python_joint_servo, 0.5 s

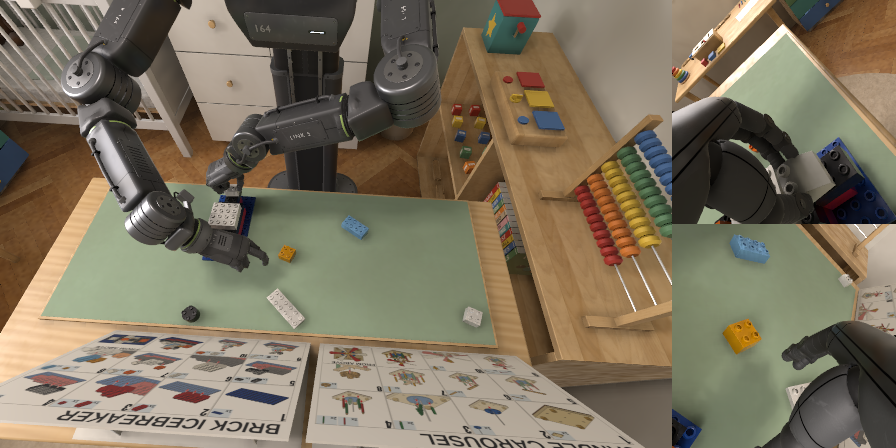R joints 61 29 -76 68 101 -60 -64, 538 -70 87, 0 0 -100, -1 100 0, 81, tips 13 -10 103, 20 88 105, 6 90 106, -9 34 55, -18 33 49. L joints 82 7 -115 98 69 -31 14, 361 -131 101, 0 1 -100, -5 100 1, 26, tips 13 -20 104, 20 -59 105, 6 -59 105, -8 -35 48, -18 -35 43. Torso joints 741. Base. Camera 803 132 700, -51 0 -86, -5 100 3
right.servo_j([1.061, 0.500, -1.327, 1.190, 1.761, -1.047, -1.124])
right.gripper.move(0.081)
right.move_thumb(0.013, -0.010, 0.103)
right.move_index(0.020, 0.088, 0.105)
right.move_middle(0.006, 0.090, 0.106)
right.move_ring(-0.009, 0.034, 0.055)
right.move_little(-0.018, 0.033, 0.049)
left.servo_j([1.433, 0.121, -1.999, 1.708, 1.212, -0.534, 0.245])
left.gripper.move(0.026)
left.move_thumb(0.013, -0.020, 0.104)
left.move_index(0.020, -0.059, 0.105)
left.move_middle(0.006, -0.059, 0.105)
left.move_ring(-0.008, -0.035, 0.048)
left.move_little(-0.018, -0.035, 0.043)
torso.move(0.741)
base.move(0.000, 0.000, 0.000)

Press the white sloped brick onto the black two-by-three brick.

right.servo_j([1.061, 0.501, -1.327, 1.193, 1.761, -1.047, -1.123])
right.move_thumb(0.013, -0.010, 0.104)
right.move_index(0.020, 0.090, 0.105)
right.move_middle(0.006, 0.089, 0.106)
right.move_little(-0.017, 0.033, 0.050)
left.servo_j([1.455, 0.080, -2.014, 1.667, 1.294, -0.502, 0.176])
left.gripper.move(0.011)
left.move_thumb(0.016, -0.048, 0.094)
left.move_index(0.019, -0.046, 0.101)
left.move_middle(0.005, -0.045, 0.100)
left.move_ring(-0.009, -0.036, 0.047)
torso.move(0.740)
